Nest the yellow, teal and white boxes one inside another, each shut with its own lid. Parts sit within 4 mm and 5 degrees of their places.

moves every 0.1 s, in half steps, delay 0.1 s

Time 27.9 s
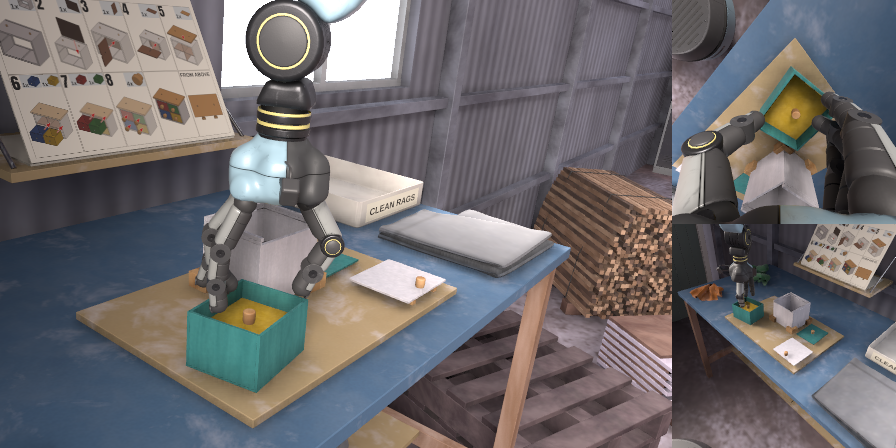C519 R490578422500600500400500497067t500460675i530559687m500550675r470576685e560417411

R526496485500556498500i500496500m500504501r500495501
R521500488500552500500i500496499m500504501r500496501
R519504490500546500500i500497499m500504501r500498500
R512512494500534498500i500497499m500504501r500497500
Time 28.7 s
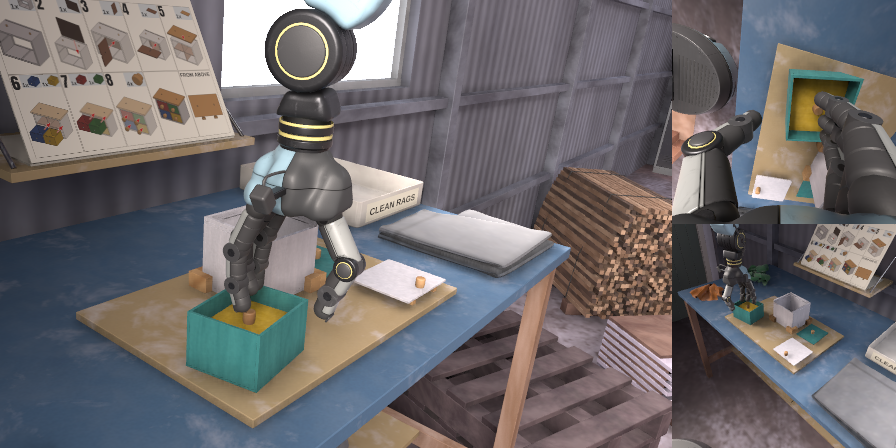C519 R495580418501600500410501543079t500457676i530548685m500560678r470568687e559416402

Ri500495499m500504501
Ri500495499m500504501r500497500
Ri500495499m500504501r500495500
Ri500496499m500504501r500494500
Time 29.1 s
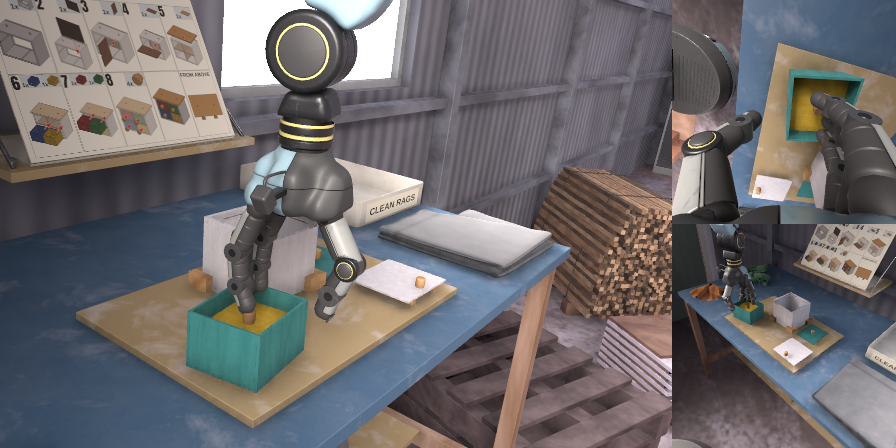C519 R495580418501600500410501544085t500457676i530543684m500565679r470563687e559416402

Ri500496498m500504501
Ri500497498m500504500r500495500
Ri500496498m500505500r500495500
Ri500496498m500505500
Ri500495498r500496499
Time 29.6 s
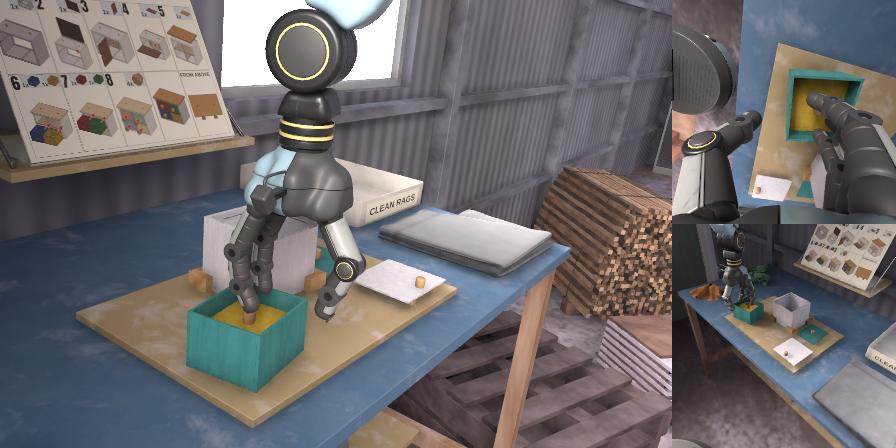C519 R495580418501600500410501543091t500457676i530537681m500571680r470555687e559416402

Ri500496498m500504500r500497499
Ri500496498m500504500r500496499
Rm500504500r500496499
R500502500i500498499m500504500r500495499
R500510500m500504500r500495499
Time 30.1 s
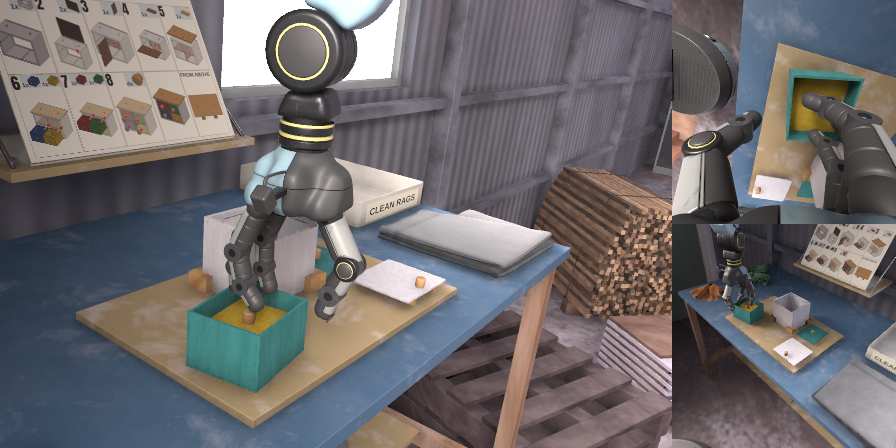C519 R495580418501600500410501543098t500457676i530531678m500578680r470548685e559416402

R500522500m500504500r500495499
R500528500m500504499r500495499
R500528500m500505499r500496499
R502524500m500505499r500496499
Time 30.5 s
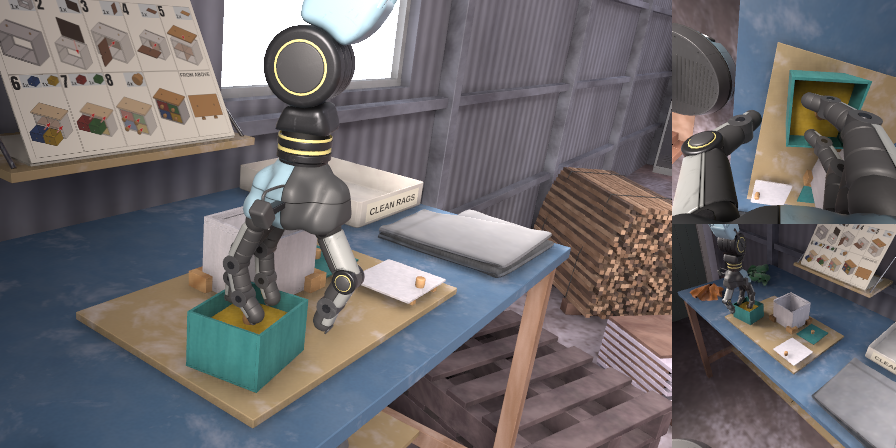C519 R495585418501600500410501543103t500457676i530531678m500583679r470543684e556419403

R502524500r500496498
R500516500m500504499
Rm500504499r500497498
R502502500500500500500r500495498
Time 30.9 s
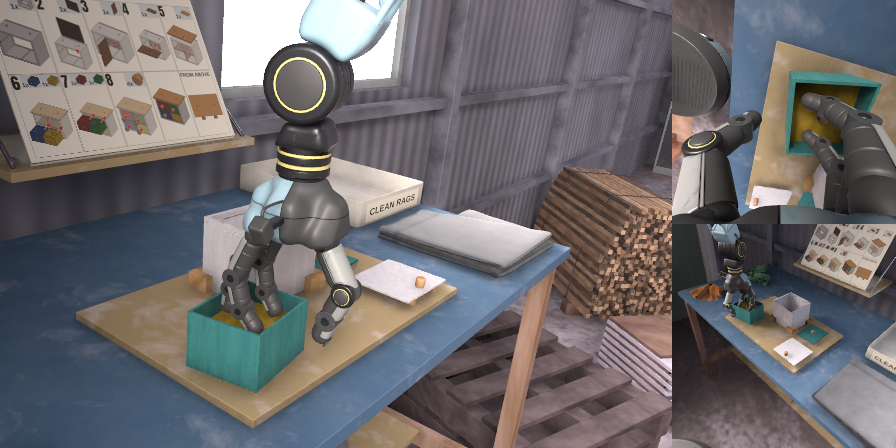C519 R495588418500600500410500543108t500457676i530531678m500589678r470539682e555421403

Rr500494498
Ri500492500m500507497r500494498
Ri500494501m500508497r500489499
Ri500494501m500507497
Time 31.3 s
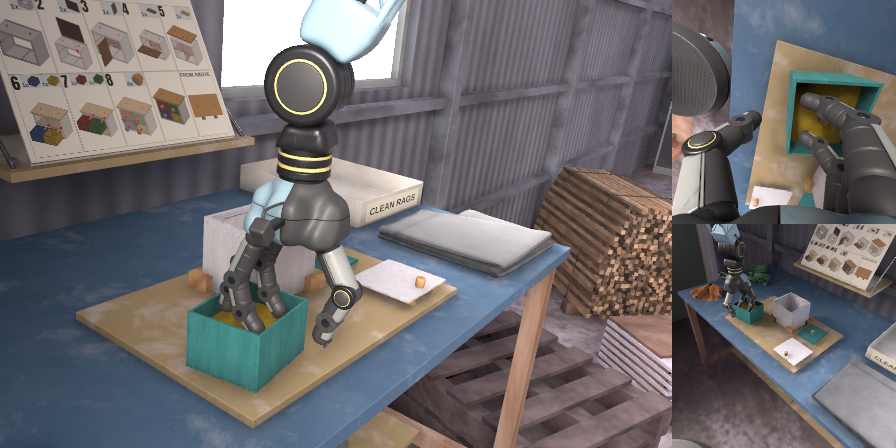C519 R495588419501600500410500543114t500457676i530526678m500595676r470531679e555421403

Ri500493500m500504498r500491500
Ri500491499m500506497r500491499
Ri500493499m500509496r500491499
Ri500492499m500511494
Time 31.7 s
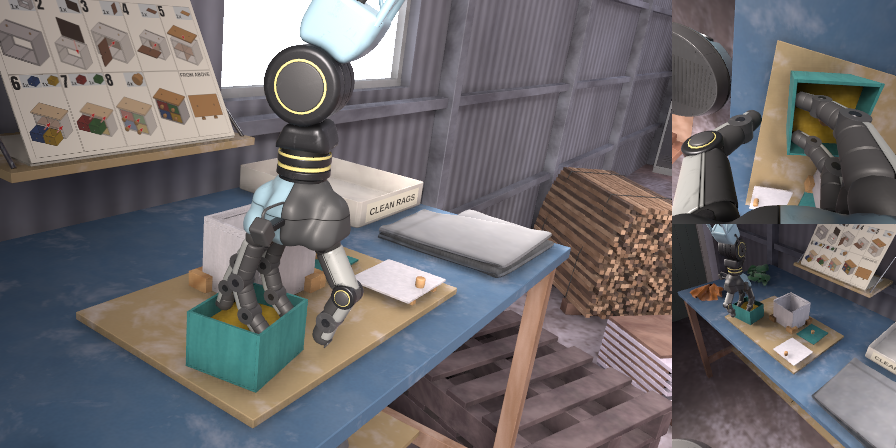C519 R496588419501600500410501543115t500457676i530521679m500596676r470521679e555421403

Ri500490498m500513493r500493499
R500500500i500489497m500511494r500490497
Ri500488496r500488496
Ri500487495r500487495
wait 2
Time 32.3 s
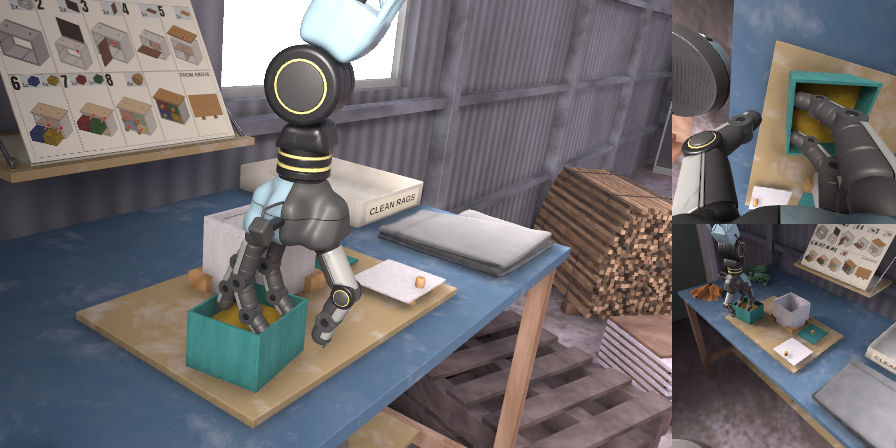C519 R495588419500600500410500544114t500457676i530518679m500594677r470518679e555421403

R502480498
R502456498
R500422502
R499400506
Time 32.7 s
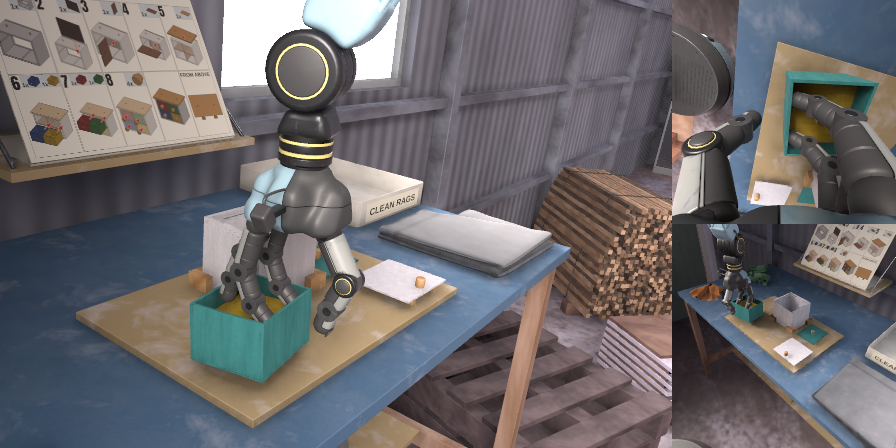C519 R496581418501600500410500543111t500457676i530515678m500591678r470515678e559416402

R497388522500502500500
R497392540502504502500
R495412569502508502500
R492432590502510502500
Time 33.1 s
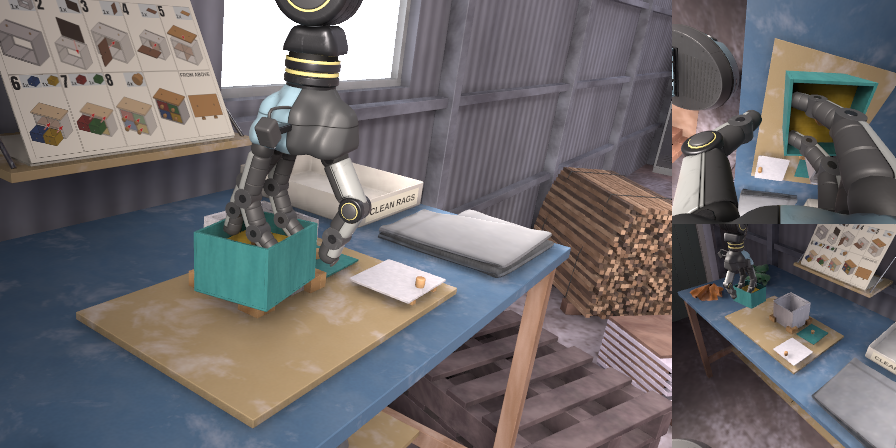C519 R495560426499600501411499546111t500457676i530515678m500591678r470515678e570405403

R490458608502512502500
R491476615502512502500
R492490617502512502500
R490498617502514502500
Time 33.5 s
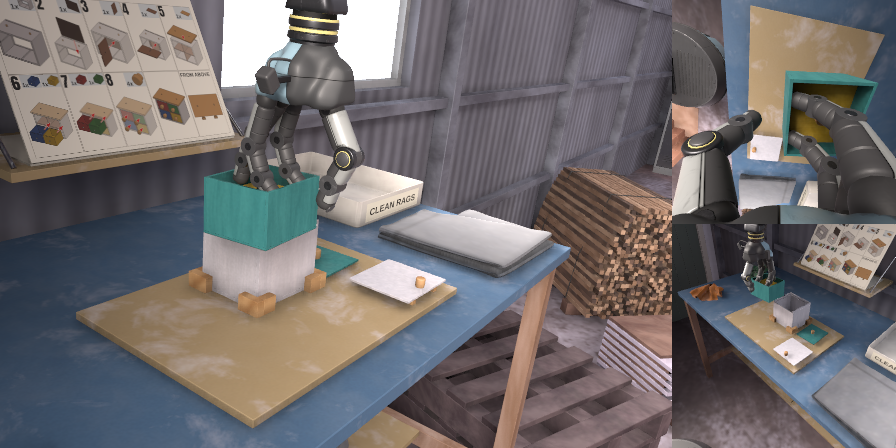C519 R493554449499600501415498553110t500457676i530515678m500591678r470515678e572407412

R492504611503512503500
R492510599503510503500
R493516568503508503500
R498520538
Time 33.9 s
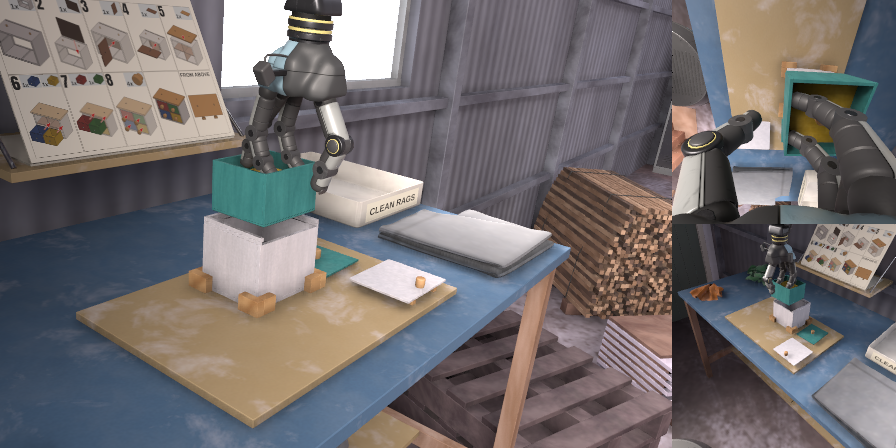C519 R491556468498600502420497560110t500457676i530515678m500591678r470515678e570413421

R499514514
R501504504502500502500
hold
hold
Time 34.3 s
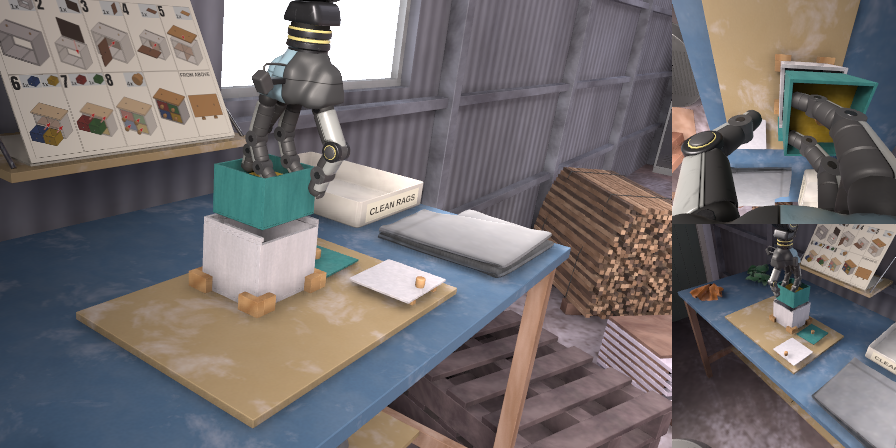C519 R491558470497600503420496560110t500457676i530515678m500591678r470515678e569415422

hold
hold
R500498500502500502500
hold
hold
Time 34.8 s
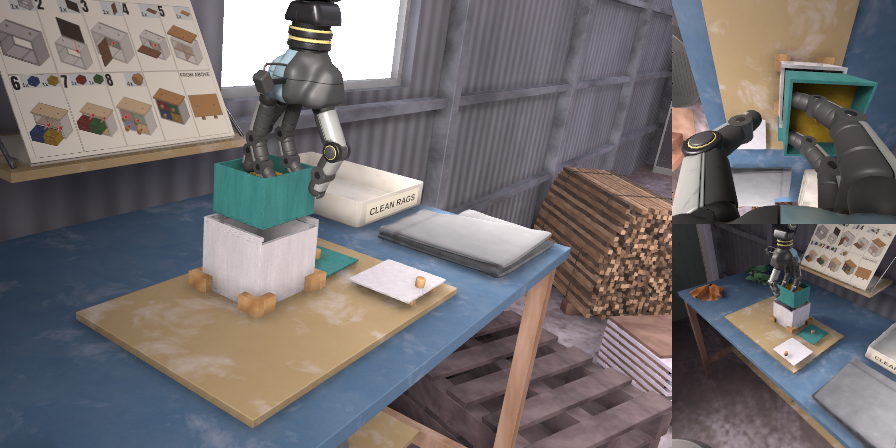C519 R491558470497600503420495560110t500457676i530515678m500591678r470515678e569414422

R500500500
R500504502
R500506502
R500508502
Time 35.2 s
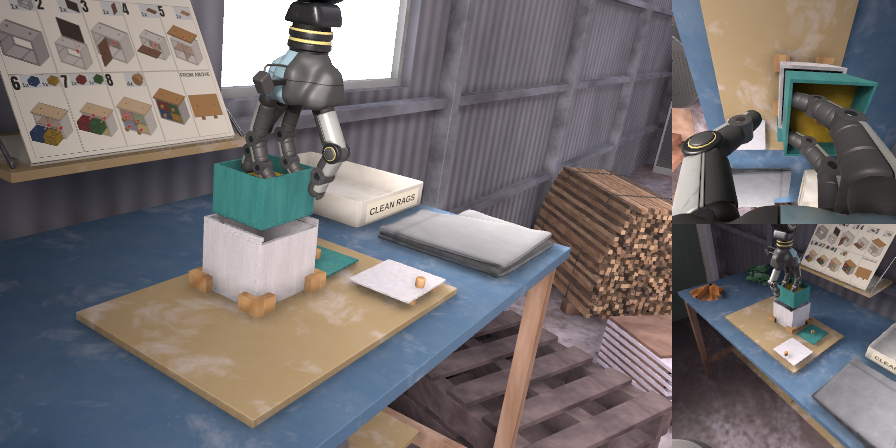C519 R491559470497600503420495560110t500457676i530515678m500591678r470515678e569415422

R500508500
R500510500
hold
R500502500
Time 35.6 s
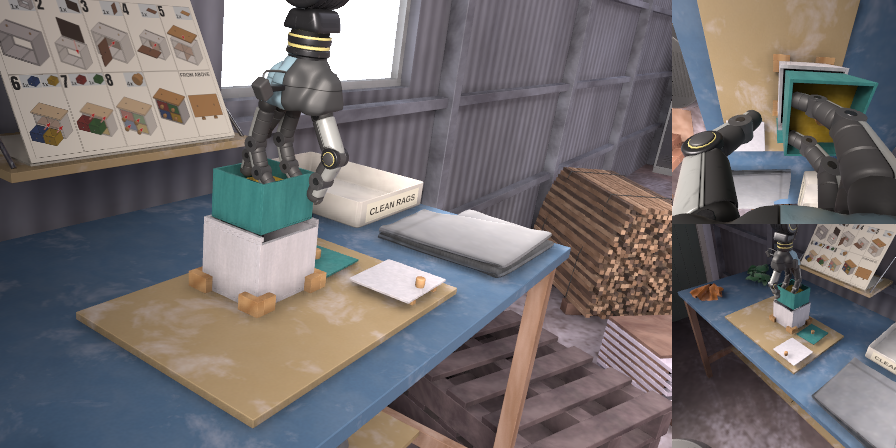C519 R491561471497600503420495560110t500457676i530515678m500591678r470515678e568416423

hold
hold
R500512500
R500528498
R502544498
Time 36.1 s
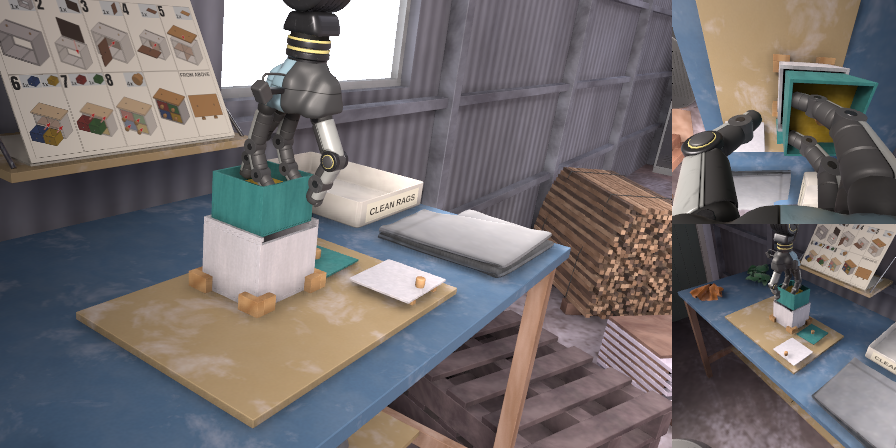C519 R491563471497600503420495560110t500457676i530515678m500591678r470515678e567418424

R500552500
R502556500
R500558500
R502558498
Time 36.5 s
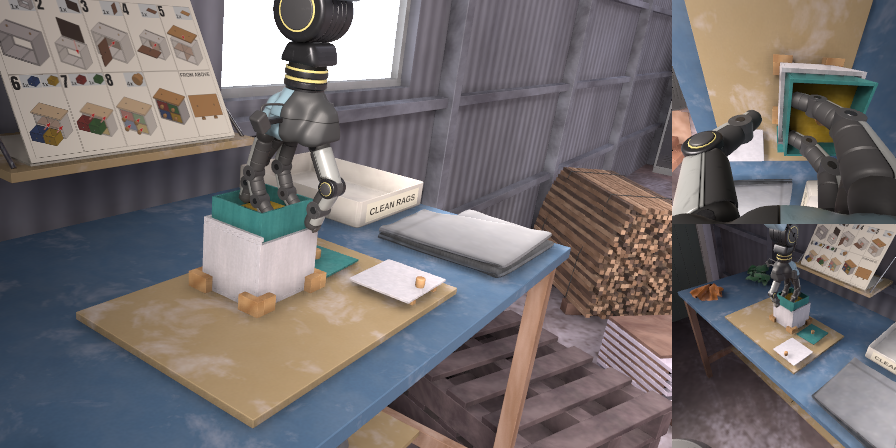C519 R490574471497600503420495560110t500457676i530515678m500591678r470515678e562424426

R502554498
R502546500
R500532500
R500522500
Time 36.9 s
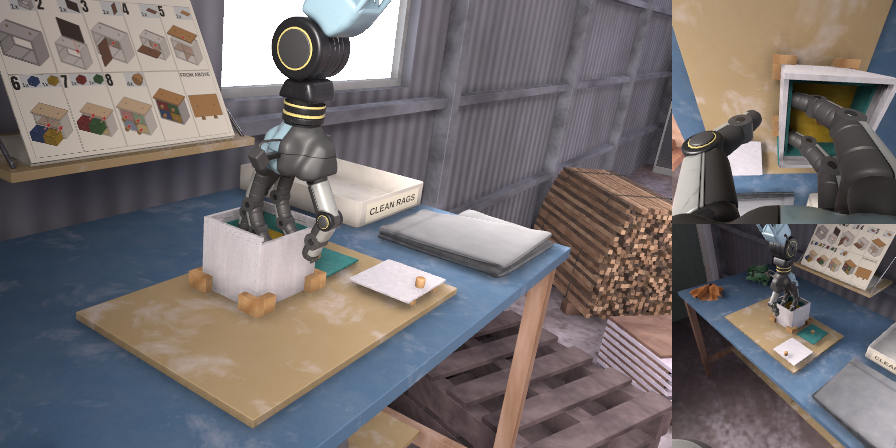C519 R491585470497600503420495560110t500457676i530515678m500591678r470515678e559430428

R500514500
R500506500
hold
hold
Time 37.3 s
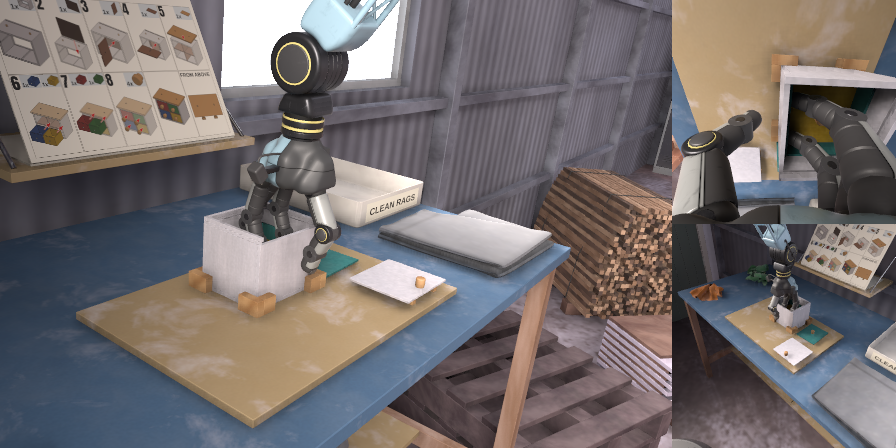C519 R491588470497600503420495560110t500457676i530515678m500591678r470515678e558431428

hold
Ri500506499m500502498r500506499
hold
hold
R500500500i500507500r500507500
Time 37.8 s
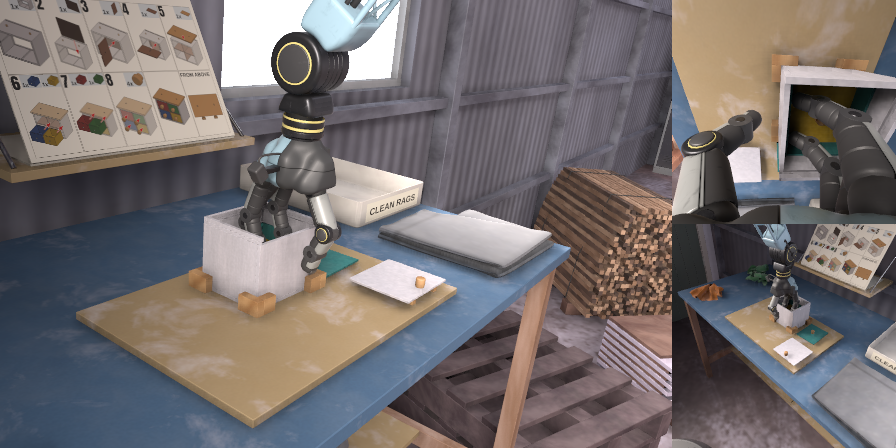C519 R491587470496600504420495560110t500457676i530520676m500591677r470520677e558431428

Ri500506501r500506501
Ri500504501m500502499r500504501
hold
Rm500502498
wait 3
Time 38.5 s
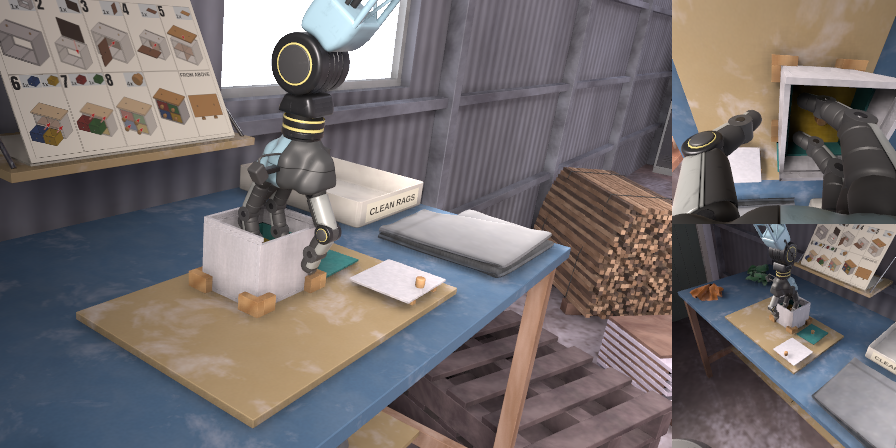C519 R491588470496600504420495560111t500457676i530525677m500591676r470525677e558431428

hold
R502498500m500502499
R502496498m500502498
R502482498
R502464498
R502442500
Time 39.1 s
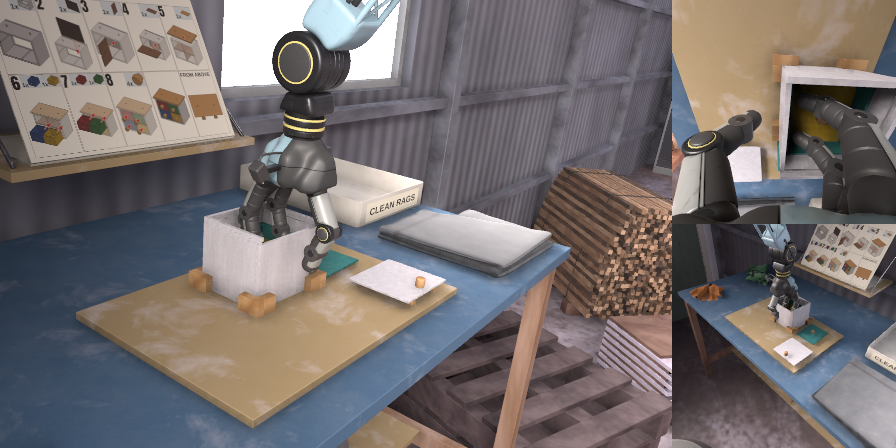C519 R491585470496600504420495560112t500457676i530525677m500592674r470525677e560428428

R502432500
R500440500
R500458500
R500478500i500499501
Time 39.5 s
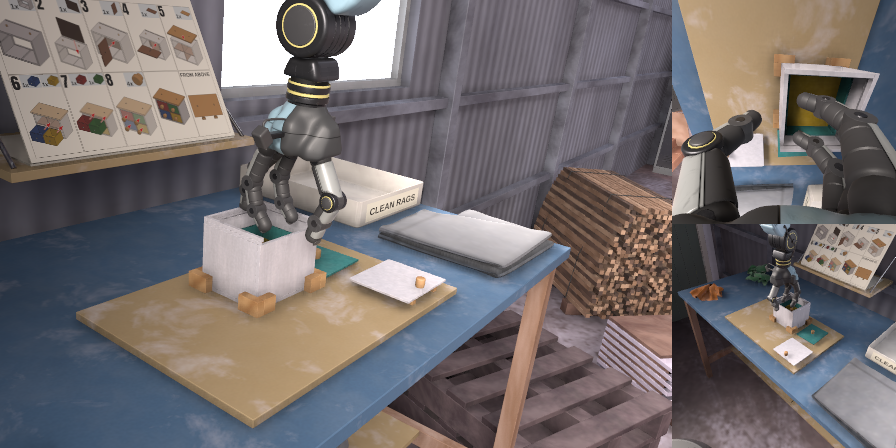C519 R491573470496600504420494560112t500457676i530525677m500593674r470525677e564421425

hold
hold
hold
hold
R501482506498502500500t500498495i500582492m500487504r500582492
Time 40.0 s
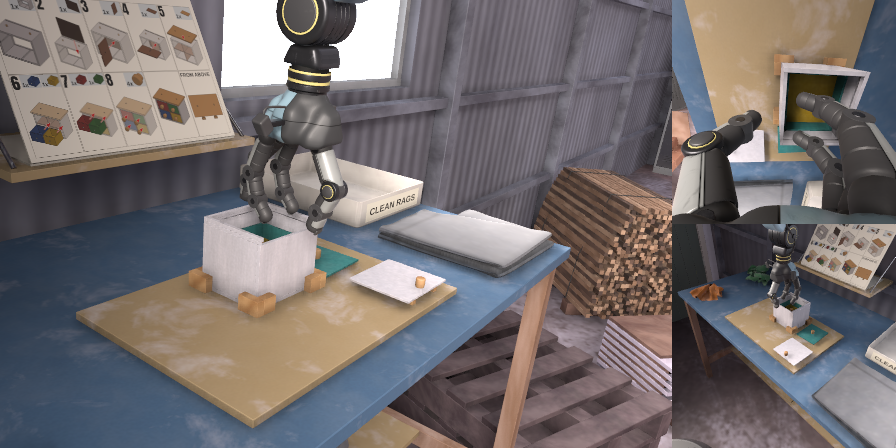C519 R491572470496600504420495560112t500457676i530524678m500593674r470525677e564421425

R504464517498508502500t500502490i500600478m500484504r500600479
R514460548493522503500t500505485i500586474m500482503
R524476577491536504500t500508486m500486501
R529502601488544506500t500508490m500488500
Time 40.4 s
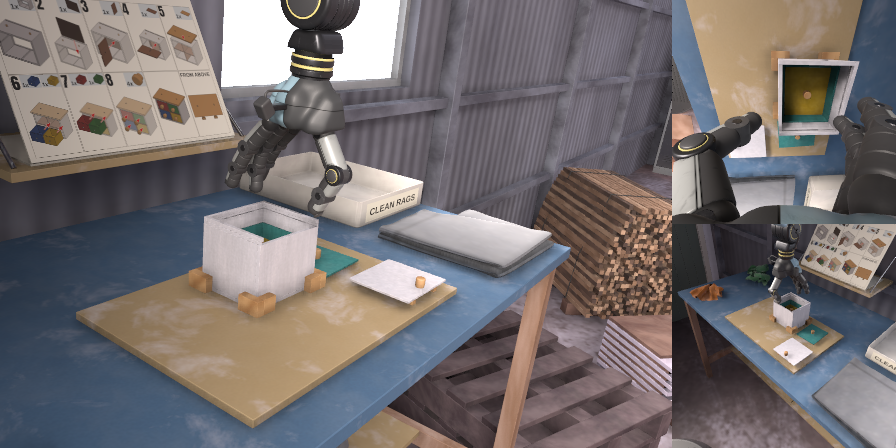C519 R493565476495600501427496568092t500461665i530618662m500576678r470619661e568419429

R530524605488546508500t500506495m500489500
R529542599488546508500t500504498m500489500
R526560592490542508500m500489500
R520578576492534506500t500501499m500488500
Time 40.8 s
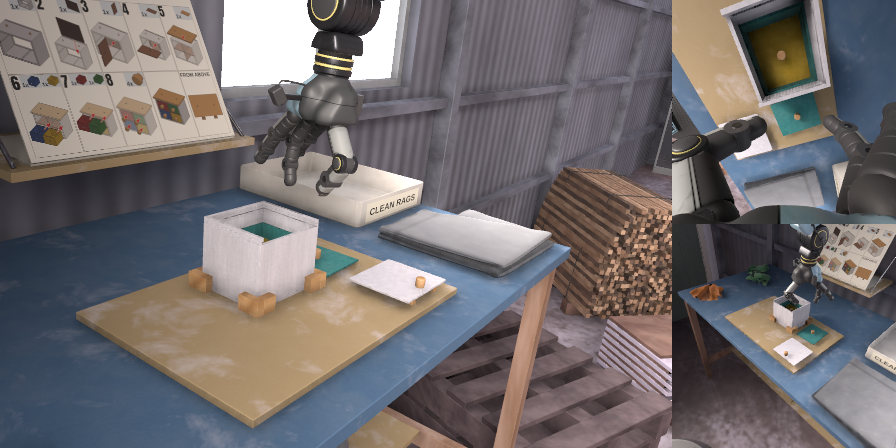C519 R498571496490599495452500588071t500467658i530624657m500562678r470625657e571428443

R516590557496526507500m500488500
R511596535499516506500m500488498
R508590520499510504500m500488493
R502570509t500500501m500488488
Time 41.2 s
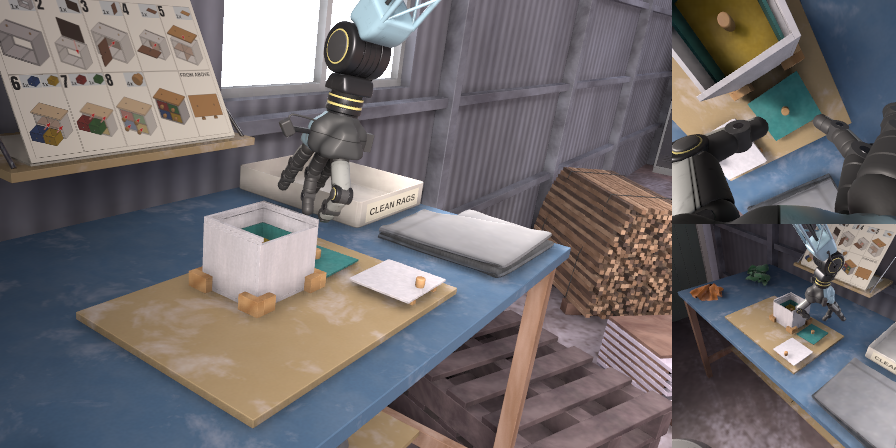C519 R501589507486599494467502595056t500469657i530624657m500548677r470625657e569442453

R500548502502502500500m500489485
R500522498t500501501m500490489
R500508498t500502501m500490494
Rt500502501m500490498
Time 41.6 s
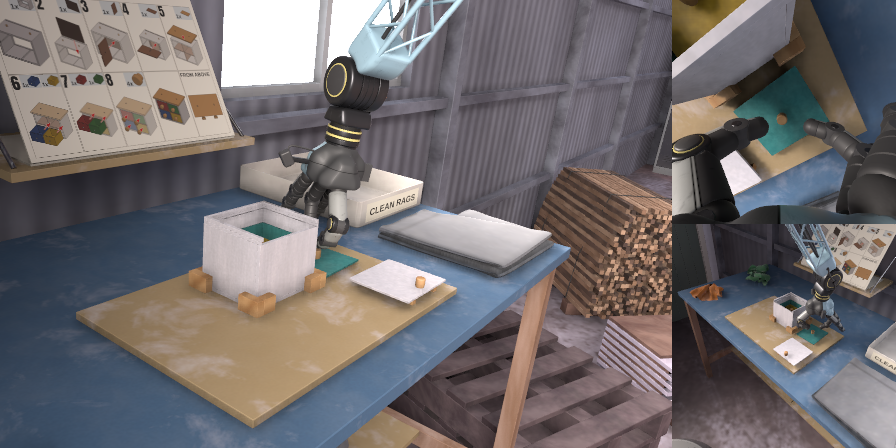C519 R501598508486599494469501595040t500469657i530624657m500533661r470625657e568446455

Rt500503501m500494500
Rt500504501m500495500
Rt500506499i500499502m500497498r500498502
Rt500499500i500501500m500498500r500500501
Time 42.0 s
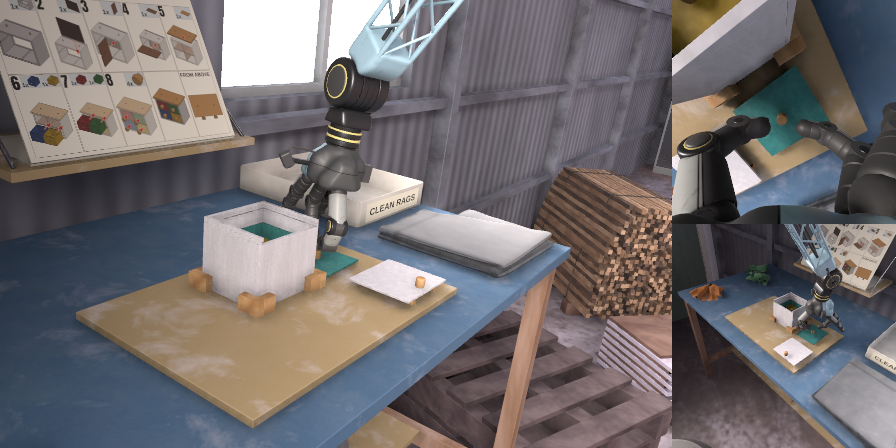C519 R501598508486599494469501595029t500472658i530624657m500525660r470625657e568446455

Rt500501500m500499500
Rt500502499i500497503m500493498r500497502
Rt500501500i500499500m500500501r500500499
R500502500i500501499m500501500
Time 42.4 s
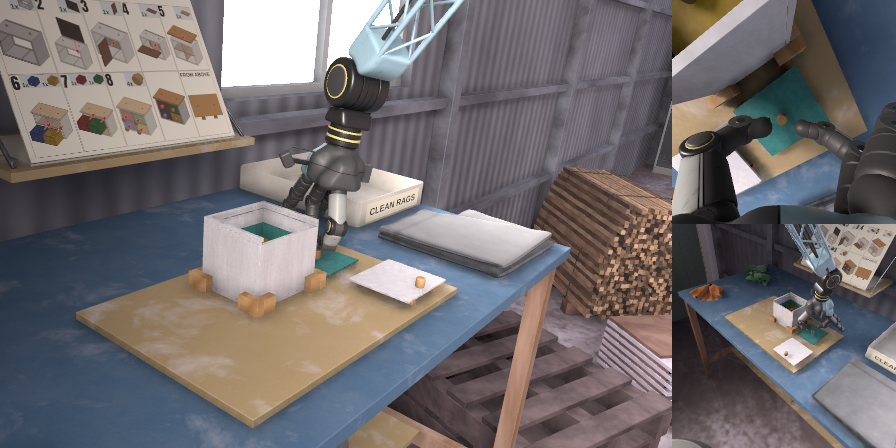C519 R501598508486599494469501595023t500474657i530623659m500521659r470621660e568446455

R500510498i500503497m500503501r500503497
R501518496502500500500i500505496r500503497
R501522496
R500522498i500502498r500506494
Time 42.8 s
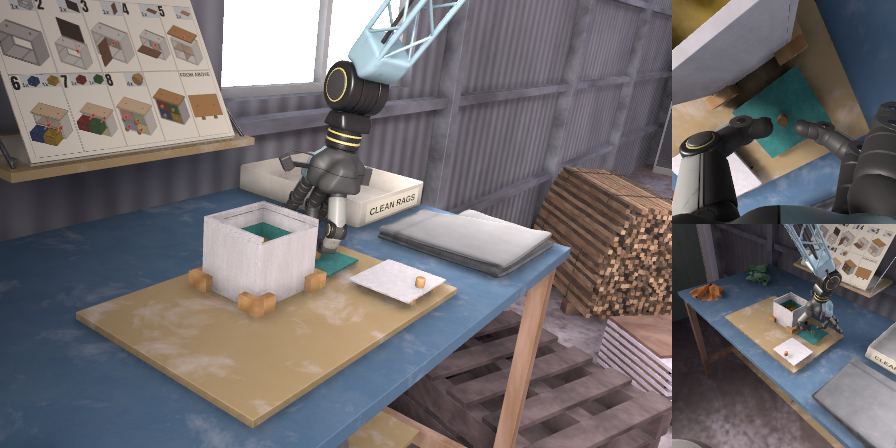C519 R501600507486599495469500595025t500474658i530624658m500523660r470618663e567447455

R500520500r500507494
R500520500
R500512500r500503497
Rr500503497
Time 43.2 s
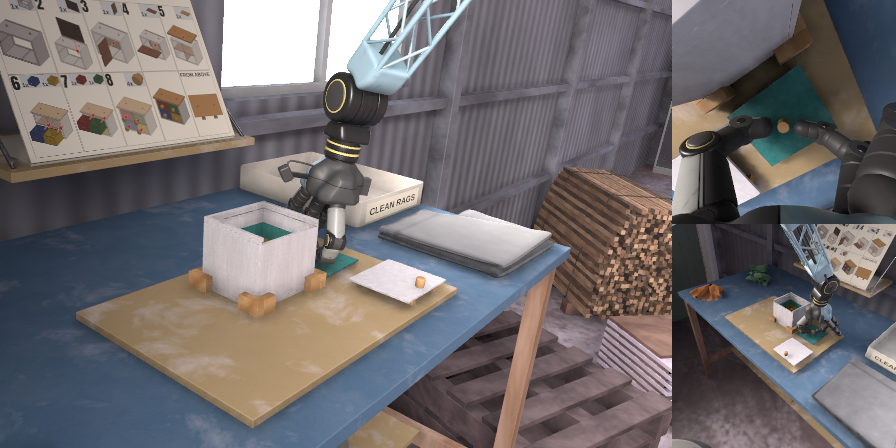C519 R501605507486599495469500595025t500474657i530624657m500523660r470623659e567450456

Rr500503497
Rm500501501
Rt500501501m500499501r500504496
Rt500505501m500496501
hold
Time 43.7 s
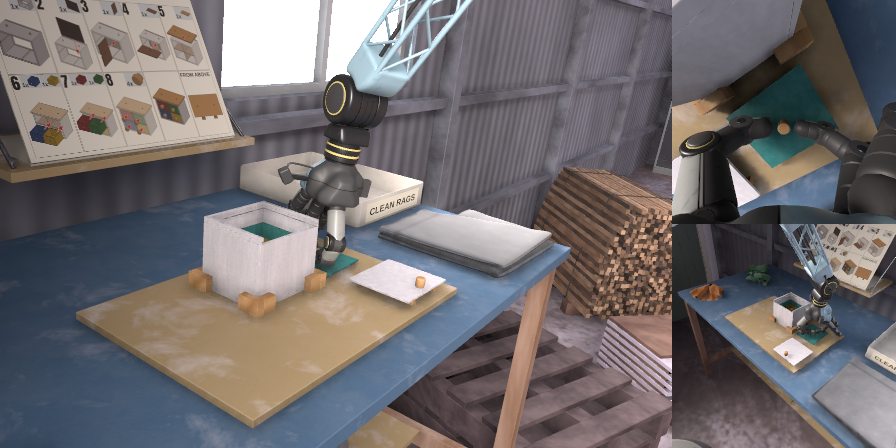C519 R501604507486599495469500595023t500475658i530624657m500522660r470621660e567450456

Rm500495500
Rt500503500m500495500
Rt500503500m500495500
Rm500499500
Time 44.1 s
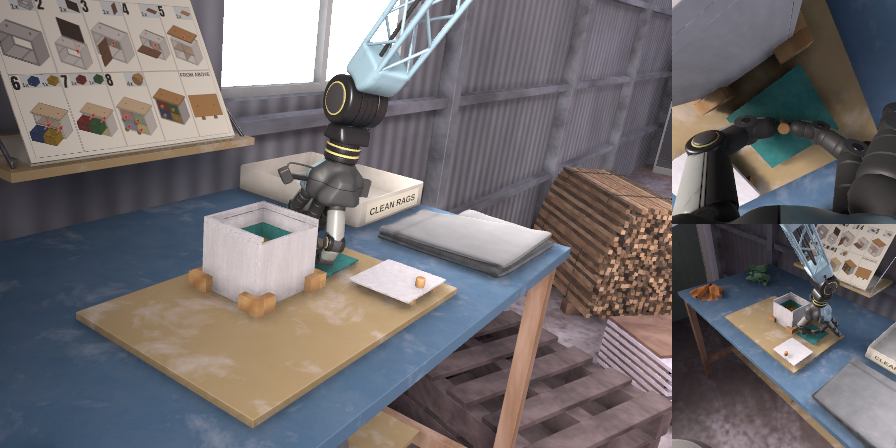C519 R501604507486599495469500595013t500480658i530624657m500517660r470620661e567450456

Rt500499500
Rt500503498i500497502m500492496r500503498
Rt500508495i500493506m500484491r500499501
R500498500t500512493i500493506m500479487r500495504
R500482500t500511494i500492506m500481489r500492507
R500458500t500512494i500492506m500481489r500491506
